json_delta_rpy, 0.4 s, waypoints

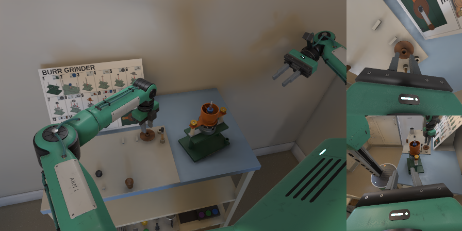R 665 -347 304, -31 82 -47, 93 36 1, 36. L 719 160 68, 1 0 -100, 64 -77 0, 28. Base. Camera 26 197 841, 69 -15 -71, -18 -98 3

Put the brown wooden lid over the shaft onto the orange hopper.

{"right": {"rotation": {"roll": -0.1, "pitch": 0.0, "yaw": 0.0}}, "left": {"position": {"x": 0.3, "y": 0.9, "z": -34.4}}, "base": {"forward": -0.1, "left": 0.0, "turn_left": 0.0}}
